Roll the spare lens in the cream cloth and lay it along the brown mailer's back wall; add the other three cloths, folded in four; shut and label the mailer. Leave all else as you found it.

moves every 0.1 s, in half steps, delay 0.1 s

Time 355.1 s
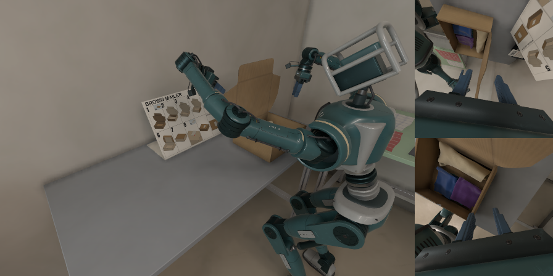C531 R619599525478597490514513598040e700573541 L511573476560564548437500578050e518572396

R520476518496472519500
R520476520496472519505
R520476520496472519500e529514491
R520476518496472519500
R520474518496474519500
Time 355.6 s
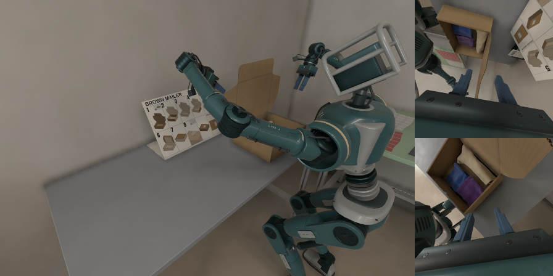C531 R625592531465591479484517597045e709578540 L511573476560564548437500578050e518572396

R520476520496474519504
R520476520496472519500
R518474520496472519500
R507472529496476521500
R496470539498478524500
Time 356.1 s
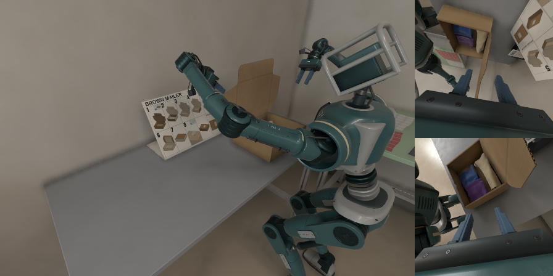C531 R630584537457583465457515589049e713582539 L511573476560564548437500578050e518572396

R481468546499482526500
R469464553497484526500
R464464558497484526500
R461468556499486526500
R457480549500492520500e455486513
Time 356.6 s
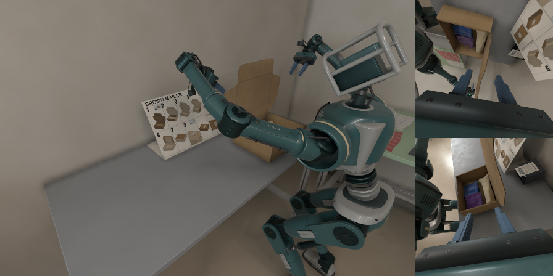C531 R623575551445569454439505579049e705582542 L511573476560564548437500578050e518572396

R454490539499496512500
R458498526
R468502517
R483502508
hold
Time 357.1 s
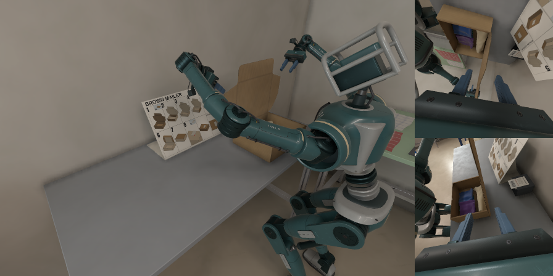C531 R612573559441564451436501577049e693579545 L511573476560564548437500578050e518572396

hold
hold
R496508496 L505506506500500500497
R489516491500500500497 L511514511
R481526488 L516526520500500500496
R476532484 L521534526500500500495e497506494
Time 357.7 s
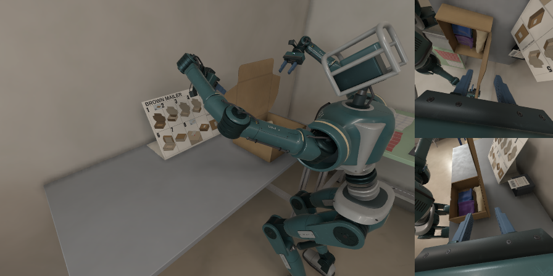C531 R610575557441564451437500577049e693580545 L513575478560564548437500578046e518573396

R474536481 L525536526
R474536479 L527534525500500500495
R472536479500500500495 L527536525
R470532479 L529534525500500500495
R469532475500500502495 L530532523
